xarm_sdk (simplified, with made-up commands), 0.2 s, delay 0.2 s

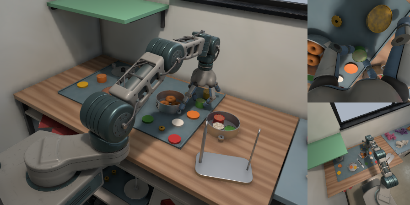R 711 -162 43, 0 0 -100, -29 -96 0, 40, tips 0 -29 157, 120 0 141, 0 30 158, -120 0 141. Base. Camera -223 -524 667, 70 46 -55, 56 -83 2
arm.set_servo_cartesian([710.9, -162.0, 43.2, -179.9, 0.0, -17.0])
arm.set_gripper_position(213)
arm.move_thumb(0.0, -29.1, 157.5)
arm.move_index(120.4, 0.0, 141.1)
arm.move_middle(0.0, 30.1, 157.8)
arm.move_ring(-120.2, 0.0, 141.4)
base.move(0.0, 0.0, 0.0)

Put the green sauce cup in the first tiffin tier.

arm.set_servo_cartesian([699.9, -187.5, 76.1, -179.9, 0.0, -25.4])
arm.set_gripper_position(131)
arm.move_thumb(0.0, -27.5, 156.8)
arm.move_index(117.6, 0.0, 143.1)
arm.move_middle(0.0, 25.5, 156.0)
arm.move_ring(-116.5, 0.0, 144.7)
